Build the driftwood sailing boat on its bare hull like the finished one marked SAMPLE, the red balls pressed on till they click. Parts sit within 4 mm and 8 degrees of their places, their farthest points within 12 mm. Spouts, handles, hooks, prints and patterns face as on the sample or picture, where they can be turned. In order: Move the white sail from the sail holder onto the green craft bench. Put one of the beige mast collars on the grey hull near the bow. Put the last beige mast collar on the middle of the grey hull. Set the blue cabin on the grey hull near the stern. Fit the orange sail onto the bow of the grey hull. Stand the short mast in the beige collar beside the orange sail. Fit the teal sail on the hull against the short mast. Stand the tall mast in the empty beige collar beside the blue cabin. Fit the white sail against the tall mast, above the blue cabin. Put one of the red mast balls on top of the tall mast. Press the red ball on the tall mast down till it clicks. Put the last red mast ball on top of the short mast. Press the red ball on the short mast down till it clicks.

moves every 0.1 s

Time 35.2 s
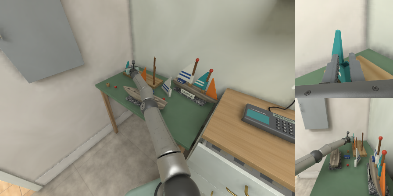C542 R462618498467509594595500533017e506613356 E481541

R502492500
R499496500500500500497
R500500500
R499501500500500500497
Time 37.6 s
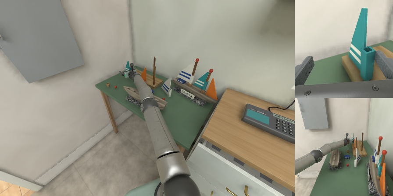C542 R452626493450516585587500550110e506612356 E481541

R498499498
R497500497
R497500497
R496500497
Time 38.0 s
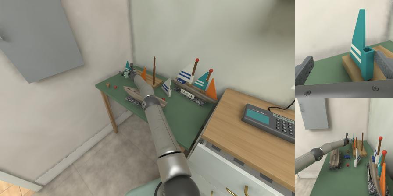C542 R452626492451515586587500550110e508608356 E481541

R495500496
hold
R494500497
hold
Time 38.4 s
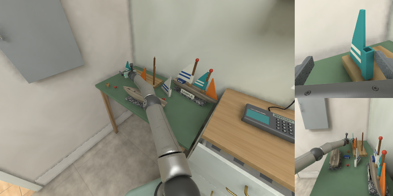C542 R452626492452516586587500549110e509607356 E481541

hold
hold
R497501499500499501500
R499500501501500501500
R505500504501503501500
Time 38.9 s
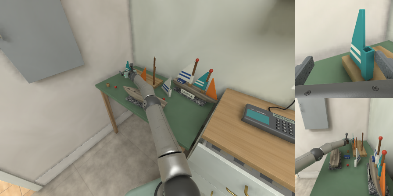C542 R452626493452515587588500548110e508608356 E481541

R511499507501505501500
R514499509501506501500
R512499508501505501500
R509499505501504500500
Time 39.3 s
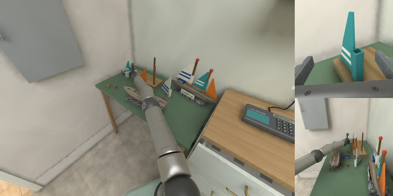C542 R457626496459513591591500541110e507612356 E481541

R506499503501503500500
hold
R500500500
R500500500
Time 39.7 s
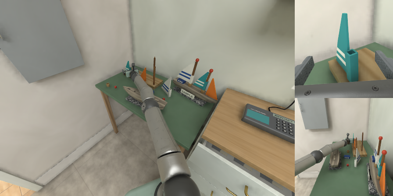C542 R459625497462512592592500539110e507613356 E481541

hold
R500500500500500500460
R501500501500501500460
R504500502500502500460
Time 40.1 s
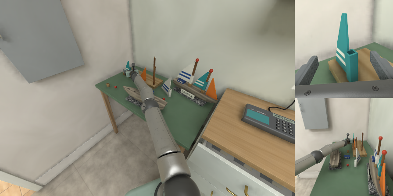C542 R459625497462512592593500538077e506614356 E481541

R505500503501502500485
R506501503501503501500
R505501502
R504499502501502500500
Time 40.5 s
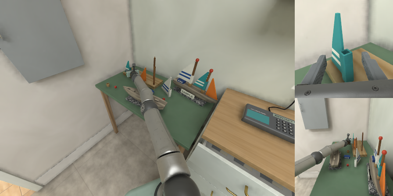C542 R461626498465511593594500535062e506616356 E481541

hold
hold
R501500500
hold
hold
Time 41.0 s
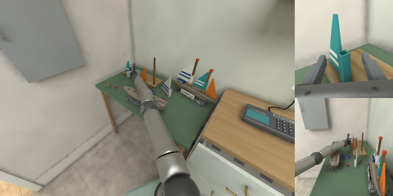C542 R462625498467510594594500534062e505617356 E481541

hold
R500500500500500500497
hold
hold
R500500500500500500497
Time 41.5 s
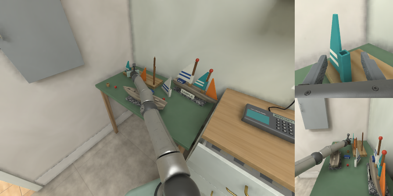C542 R462625498467510594594500534056e505617356 E481541

hold
R500500500500500500497
hold
R500500500500500500497
